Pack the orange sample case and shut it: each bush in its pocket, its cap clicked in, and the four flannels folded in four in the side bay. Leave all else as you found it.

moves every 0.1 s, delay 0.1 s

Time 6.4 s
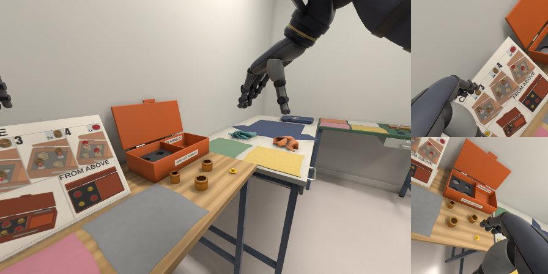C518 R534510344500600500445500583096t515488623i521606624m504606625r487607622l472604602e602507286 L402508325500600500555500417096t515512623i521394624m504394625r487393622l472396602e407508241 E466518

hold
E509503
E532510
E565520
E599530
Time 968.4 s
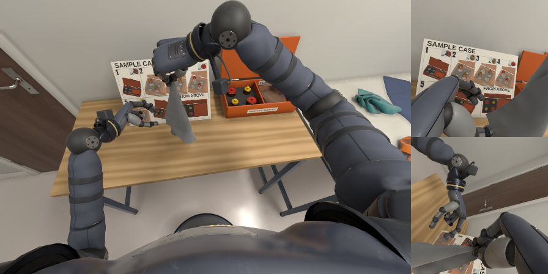C558 R476574344476586545403483481000t515544624i525548625m506548625r490543556l478542551e577577321 L455611342573560531530512405044t515483624i523423626m506423625r490460566l479461560e426629236 E492558

hold
R501500499500499500500 L498501498502501502500t500495500i500505500m500504500
R501500499499498500500 L496502496505503504500
R501499500498497499500 L493504493508504506500t500495500i500506500m500504500
R501499500497496499500 L491505492509505507500t500496500i500505500m500504500
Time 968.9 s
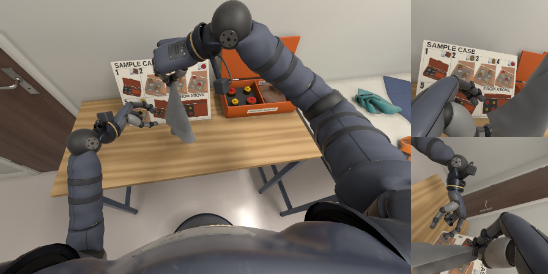C558 R477574344475587543404483479000t515544624i525548625m506548625r490543556l478542551e577576321 L454612341572562532527518405037t515479624i523428626m506427625r490460566l479461560e423628233 E492558

R501499499497496499500 L491505491510505508500t500496500m500504500
R501500499497496500500 L491505492511506509500t501496499i500503499m500502499
R501499500497496500500 L491506491511506509500t502483496i499509498m500507498r500500498l500500498
R502499500497496499500 L491506491510505508500t500496499i500503499m500502499r500500499l500500499
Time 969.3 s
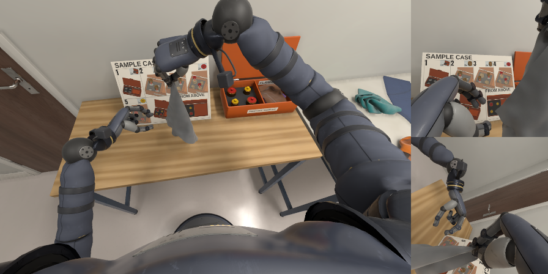C558 R477573344473589538405482475000t515544624i525548625m506548625r490543556l478542551e577576321 L450614338567565536516535408027t515474624i523433625m506430624r490460566l479461560e417626225 E492558

R501499500497496499500m497479486 L491506491510505508500t501488497i500506499m500506499r500500498l500500498
R502500500497496499500 L490506492511506508500t499509502i501495501m500498502r500500501l500500501
R502500500497496499500 L491506492511506509500
R502499500497496499500 L492505492511506509500
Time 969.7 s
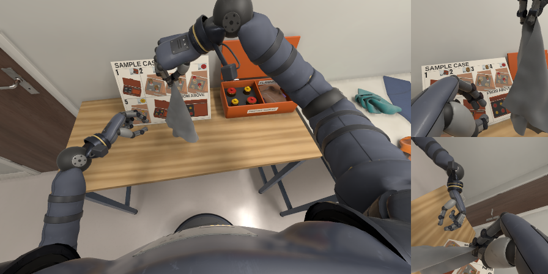C558 R477573343473591532406482470000t515544624i525548625m506548625r490543556l478542551e577575322 L446617335561567541503550414018t516468623i523436625m506434624r490460565l478461558e409622218 E492558

R501499499497496499500 L493505491510506508500
R501499499497495500500 L493506491510505508500
R501500499496495500500 L495506492511505509500i500499500
R501500499496496499500 L496505492511506509500
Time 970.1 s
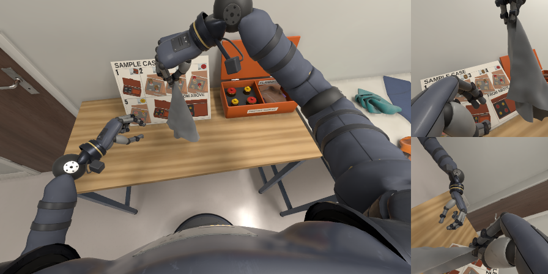C558 R478573343471592526408482465000t515544624i525548625m506548625r490543556l478542551e576575322 L443619331556568547489562423027t515475624i524432625m506432625r490460566l478461559e405618213 E492558

R501500500497496499500 L497505492511506508500
R501499500497495499500 L498505491510506508500
R502499499496495499500 L500505491510506509500
R502499499496495499500 L500505492511506509500
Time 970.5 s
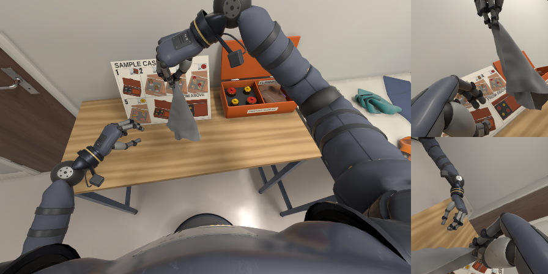C558 R478573343471594520411481460000t515544624i525548625m506548625r490543556l478542551e574575322 L441621328552567553475571435028t515475624i524432625m506432625r490460566l478461559e406618210 E492558

R502500499496496499500 L501505492511506509500
R501500499497496499500 L502504492511506509500
R501499499497495500500 L503504492510506509500
R501499499496495499500 L503505492510505508500
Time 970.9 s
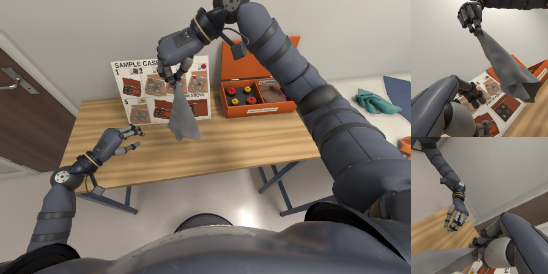C558 R479573342471595513413480455000t515544624i525548625m506548625r490543556l478542551e572574323 L441623325548565559460576450028t515475624i524432625m506432625r490460566l478461559e411620208 E492558

R501500499496495499500 L503505492510505508500
R501500499496495499500 L503505492511506509500
R501500499496495499500 L503504492511506509500
R501499499496495499500 L503504493510506509500
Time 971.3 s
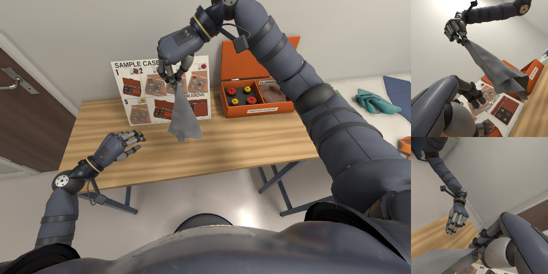C558 R479573341472596505416478450000t515544624i525548625m506548625r490543556l478542551e570574324 L443625322545561565446577466028t515475624i524432625m506432625r490460566l478461559e415621206 E492558

R501499498496495499500 L503505493510506509500
R501499498497495500500 L503505492510506508500
R501500499497495500500 L504504492510506508500
R502500499496495499500 L504504492511506509500
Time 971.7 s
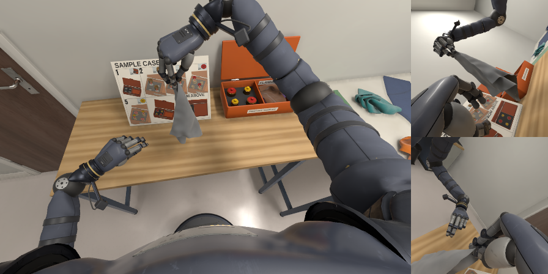C558 R480573340472596499420476445000t515544624i525548625m506548625r490543556l478542551e568573324 L444627318544556570435573482028t515475624i524432625m506432625r490460566l478461559e417622205 E492558

R502499499496495499500 L504504492511505509500
R501499499496495499500 L505503493510505508500
R501500499496495499500 L506502493510506508500
R501500499496495499500 L506502493510506509500
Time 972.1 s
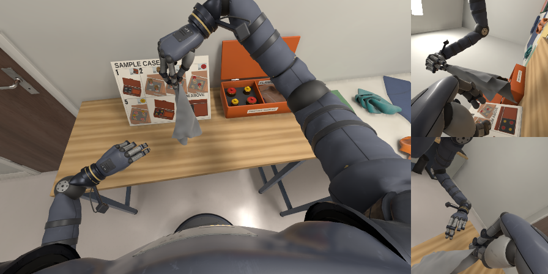C558 R480573340474596491424474441000t515544624i525548625m506548625r490543556l478542551e565572325 L446628315543550576425566499028t515475624i524431625m506432625r490460566l478461559e418622205 E492558

R501500498496495499500 L507502494510506509500
R501500498496494499500 L508501494511506509500
R501500499496494499500 L508500494511506508500
R501500499496495499500 L508500494510506508500
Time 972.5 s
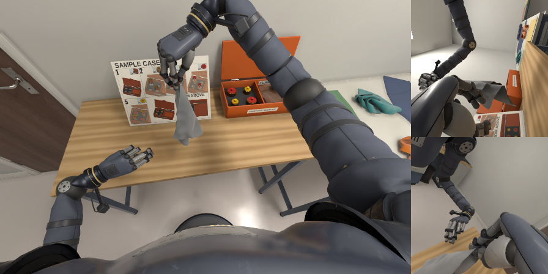C558 R481573339476596483428471437000t515544624i525547625m506548625r490543556l478542551e562572325 L449628313543543579417554515028t515475624i524431625m506432625r490460566l478461559e419622204 E492558

R501500498496495499500 L509500494510506509500
R500499498496494499500 L510499494510506509500
R501499498496494499500e495493502 L510498495510505508500
R501500499495494499500 L510498495511505508500
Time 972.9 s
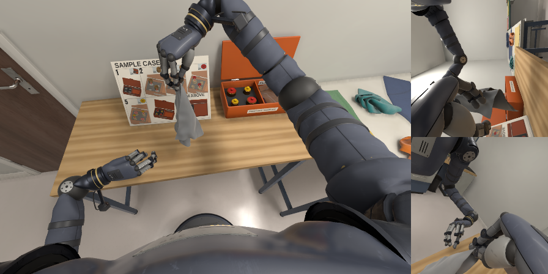C558 R481572338479595476433468433000t515544624i525548625m506548625r490543556l478542551e559570326 L453628311545537582413540530028t515475624i524431625m506432625r490460566l478461559e419622204 E492558

R501501499495494499500e496492502 L511499495511506509500
R500500498496494499500 L511499495510506509500
R501499499496495499500e496492502 L511498495510506509500
R501500499495495499500 L510498495510506508500
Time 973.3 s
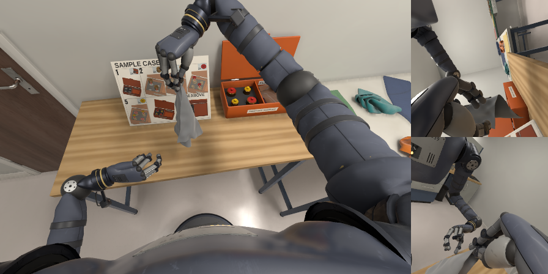C558 R482572337482593468438464430000t515544624i525547625m506548625r490543556l478542551e557567326 L457627309547529583412523542028t515475624i524431625m506432625r490460566l478461559e419622203 E492558

R501500498496494499500e493492502 L510498495510506508500
R500500498496494499500 L510498496510505508500
R500500499497496499500e496493501 L508499496509504507500
R501501499497497499500 L507499497506503505500
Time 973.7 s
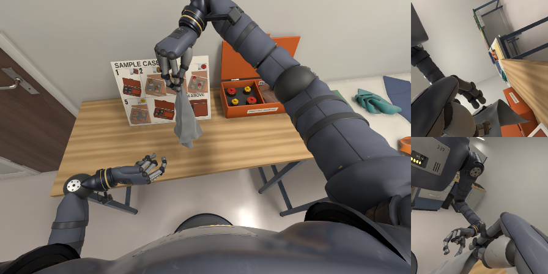C558 R482573336486591461443461428000t515544624i525547625m506548625r490543556l478542551e555565327 L462626307551523583414506551028t515475624i524431625m506432625r490460566l478461559e419622203 E492558

L504499498503502503500
hold
hold
hold
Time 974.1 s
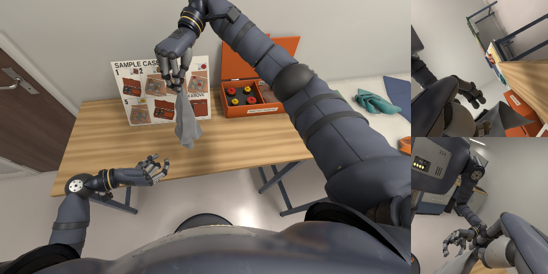C558 R482573336488591459444460427000t515544624i525548625m506548625r490543556l478542551e555564327 L463626306552521583415501553028t515475624i524431625m506432625r490460566l478461559e418622203 E492558

hold
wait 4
L505497505499504500500t500498500i500501500m500502499
L510493510497508499500t501491498i499504499m500505498r500500498l501500499
L514490515495511499500t500497500i500501500m500502500r499500500l501500500
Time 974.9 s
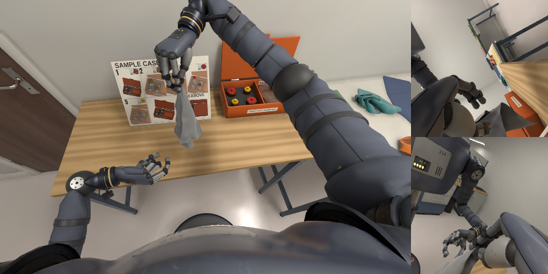C558 R482573336488591460444460427000t515544624i525548625m506548625r490543556l478542551e554564327 L465624308556522579418502558024t515472624i524433625m506434625r490460566l479461559e416623209 E492558

R500500501 L516488518494512499500t501491498i499504499m500504499r500500498l500500499
L517487518494513499500t499505501i500499501m500497501r500500501l500500501
L517487517494513499500
L515489515495512500500
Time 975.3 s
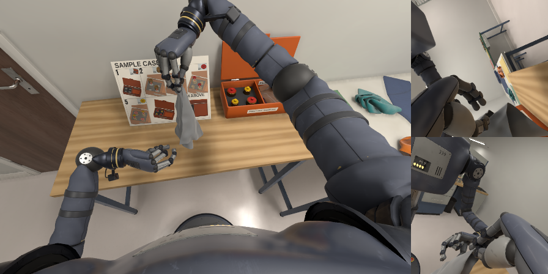C558 R482573336488591460444460427000t515544624i525548625m506548625r490543556l478542551e555564327 L473619315570528566430509571023t515471624i523434625m506434625r490460565l479461559e413624228 E492558

L512491512496510500500
L507495507
hold
hold
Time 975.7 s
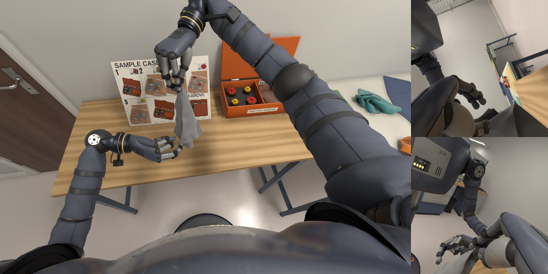C558 R482573336488591459444460427000t515544624i525548625m506548625r490543556l478542551e554564327 L476617318576530558437511577026t515474624i523433626m506433625r490460566l479461560e412624237 E492558

L500499499500500500500
hold
L500500500
R500500500
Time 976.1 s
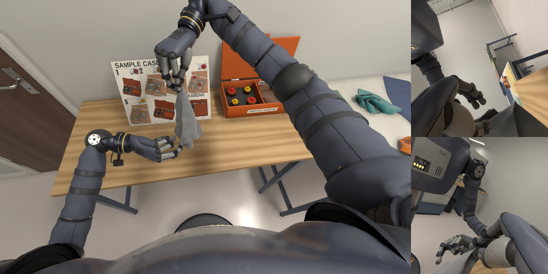C558 R482573336488591459444460427000t515544624i525548625m506548625r490543556l478542551e554564327 L476617318576530558437511577026t515474624i523433626m506433625r490460566l479461560e412624237 E492558

hold
hold
L504500501
L509501502
L513501504
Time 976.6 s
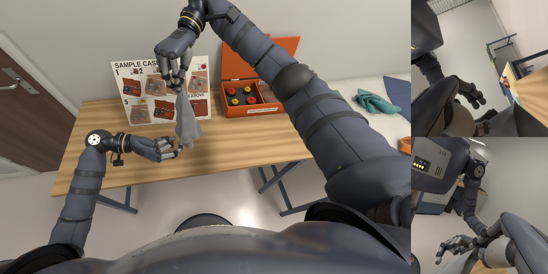C558 R482573336488591460444460427000t515544624i525548625m506548625r490543556l478542551e555564327 L477617318576530558437511577026t515474624i523433626m506433625r490460566l479461560e413624238 E492558

L515501504
L514500504500500499500
L513501503
L508500502500500500500
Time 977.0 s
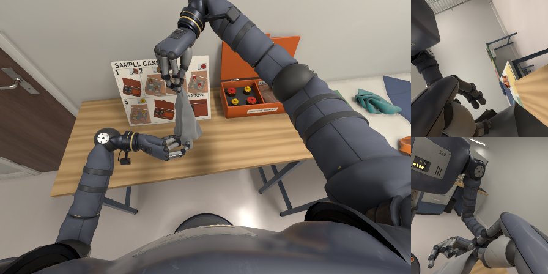C558 R482573336488591459444460427000t515544624i525548625m506548625r490543556l478542551e554564327 L483618320576530558437512577026t515474624i523433626m506433625r490460566l479461560e417625240 E492558

hold
L501500500
hold
hold
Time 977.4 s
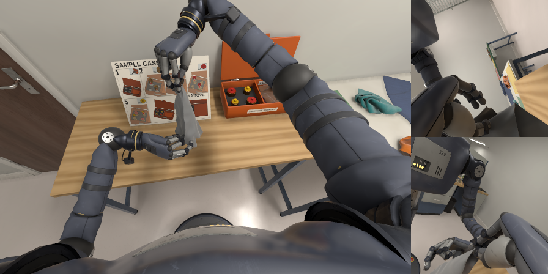C558 R482573336488591459444460427000t515544624i525548625m506548625r490543556l478542551e554564327 L485618320576530558437512577026t515474624i523433626m506433625r490460566l479461560e417625240 E492558

hold
hold
hold
hold
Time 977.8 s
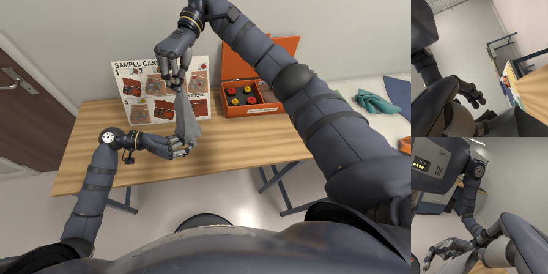C558 R482573336488591459444460427000t515544624i525548625m506548625r490543556l478542551e554564327 L485618320576530558437512577026t515474624i523433626m506433625r490460566l479461560e417625240 E492558

hold
hold
hold
hold
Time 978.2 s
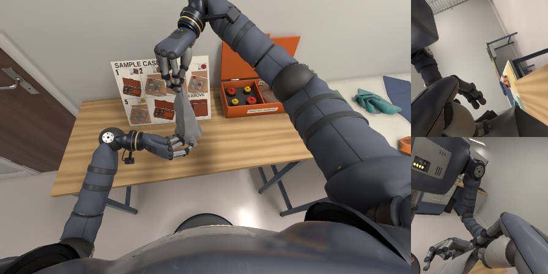C558 R482573336488591459444460427000t515544624i525548625m506548625r490543556l478542551e554564327 L485618320576530558437512577026t515474624i523433626m506433625r490460566l479461560e417625240 E492558

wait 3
L503500498
L506500497
L508500497
L507500497
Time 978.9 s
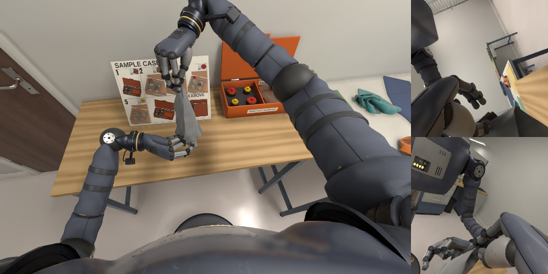C558 R482573336488591459444460427000t515544624i525548625m506548625r490543556l478542551e555564327 L486618320576530558437512577026t515474624i523433626m506433625r490460566l479461560e418626240 E492558

L504500498
hold
hold
hold
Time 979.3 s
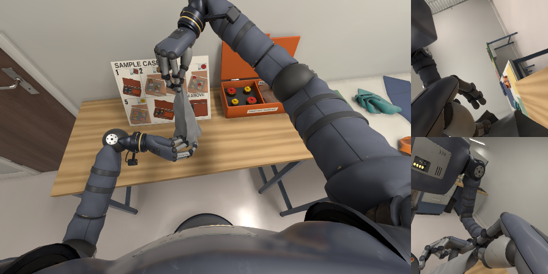C558 R482573336488591459444460427000t515544624i525548625m506548625r490543556l478542551e554564327 L488618319576530558437512577026t515474624i523433626m506433625r490460566l479461560e418626240 E492558

hold
hold
hold
hold
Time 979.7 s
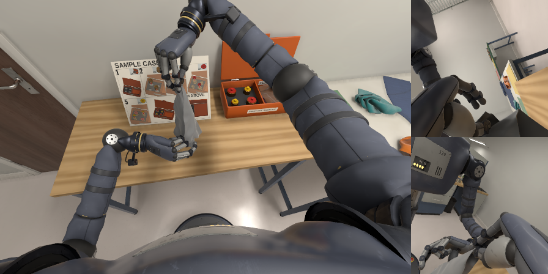C558 R482573336488591459444460427000t515544624i525548625m506548625r490543556l478542551e554564327 L488618319576530558437512577026t515474624i523433626m506433625r490460566l479461560e418626240 E492558

hold
hold
hold
hold
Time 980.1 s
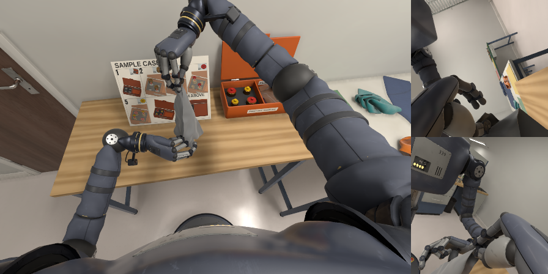C558 R482573336488591459444460427000t515544624i525548625m506548625r490543556l478542551e554564327 L488618319576530558437512577026t515474624i523433626m506433625r490460566l479461560e418626240 E492558

hold
hold
hold
hold
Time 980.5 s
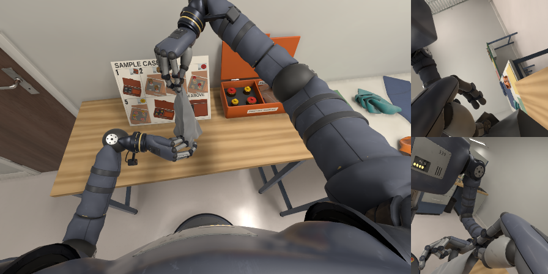C558 R482573336488591459444460427000t515544624i525548625m506548625r490543556l478542551e554564327 L488618319576530558437512577026t515474624i523433626m506433625r490460566l479461560e418626240 E492558

hold
hold
hold
hold
L502500500t500495500i500506500m500505500
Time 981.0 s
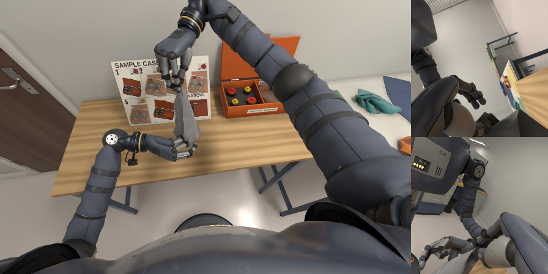C558 R482573336488591459444460427000t515544624i525548625m506548625r490543556l478542551e554564327 L488618319576530558437512577026t515474624i523433626m506433625r490460566l479461560e418626240 E492558

L503501500
L503501501m500505500
L502501501t500496500m500503500
L503500501t501492498i500505498m500504498r500500499l500500499
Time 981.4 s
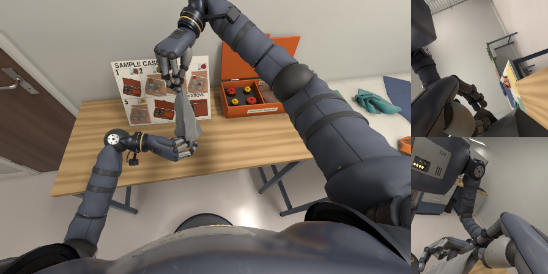C558 R482573336488591459444460427000t515544624i525548625m506548625r490543556l478542551e554564327 L489618319576530558437512577015t515469624i523439626m506438625r490460566l479461560e419626240 E492558

L503500501t500499500i501500500m500501500r500500501l501500500
Lt501493498i500505499m500504499r500500499l500500499
Lt502485494i499508497m500508497r500500497l500500498
Lt500499500i500501500m500501500r499500500l500500501
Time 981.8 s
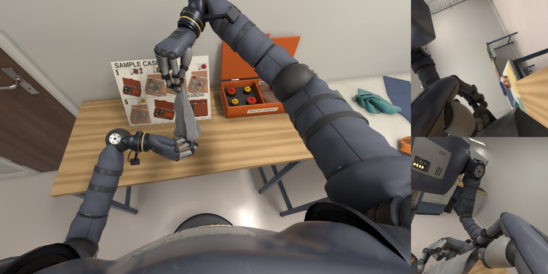C558 R482573336488591459444460427000t515544624i525548625m506548625r490543556l478542551e554564327 L490618320576530558437512577002t516460622i523444624m506443624r490460565l479461559e419626240 E492558

Lt499507502i500495501m500496501r500500501l500500501
Lt499510504i501493502m500494503
Lt499506502i500496501
Lt500502501m500499501
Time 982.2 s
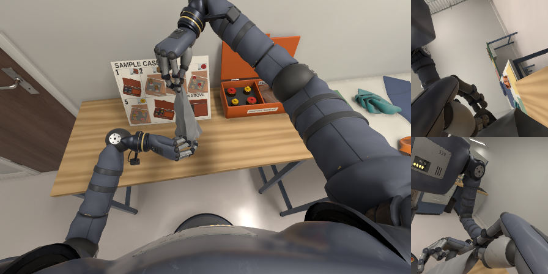C558 R482573336488591459444460427000t515544624i525548625m506548625r490543556l478542551e554564327 L490618320576530558437512577014t515468625i524439625m506439626r490460566l478461560e419626240 E492558

hold
Li500501500
hold
hold
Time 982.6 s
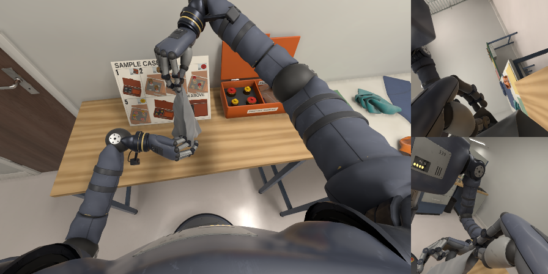C558 R482573336488591459444460427000t515544624i525548625m506548625r490543556l478542551e554564327 L490618320576530558437512577014t515468625i524439626m506439626r490460566l478461560e419626240 E492558

hold
hold
hold
hold
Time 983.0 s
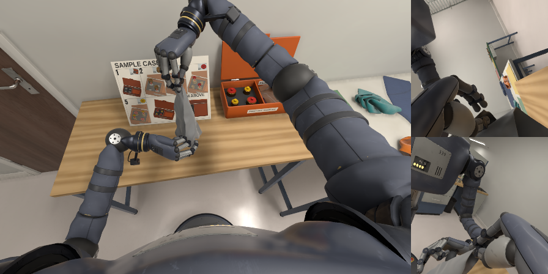C558 R482573336488591459444460427000t515544624i525548625m506548625r490543556l478542551e554564327 L490618320576530558437512577013t515468625i524439626m506439626r490460566l478461560e419626240 E492558

hold
hold
hold
hold
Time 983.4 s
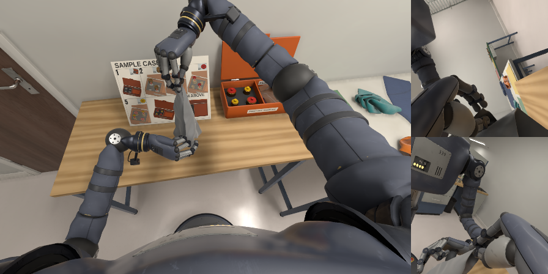C558 R482573336488591459444460427000t515544624i525548625m506548625r490543556l478542551e554564327 L490618320576530558437512577013t515468625i524439626m506439626r490460566l478461560e419626240 E492558

hold
hold
hold
hold
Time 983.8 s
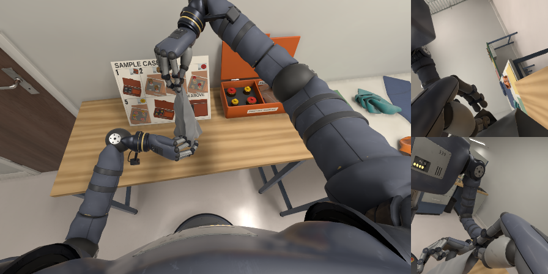C558 R482573336488591459444460427000t515544624i525548625m506548625r490543556l478542551e554564327 L490618320576530558437512577013t515468625i524439626m506439626r490460566l478461560e419626240 E492558

hold
hold
hold
hold
hold
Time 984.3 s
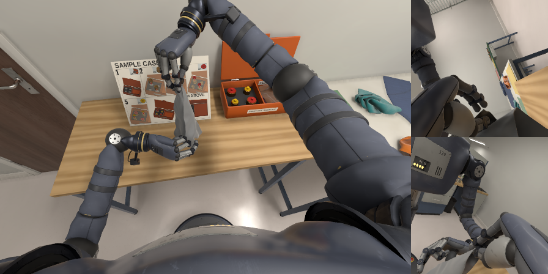C558 R482573336488591459444460427000t515544624i525548625m506548625r490543556l478542551e554564327 L490618320576530558437512577013t515468625i524439626m506439626r490460566l478461560e419626240 E492558

hold
Lt500497500i500502500m500503500
L499501500t500494500i500505500m500506500
L499501501t500494500i500506500
Lt500494500i500506500m500506500
Lt500494500i500506500m500506500
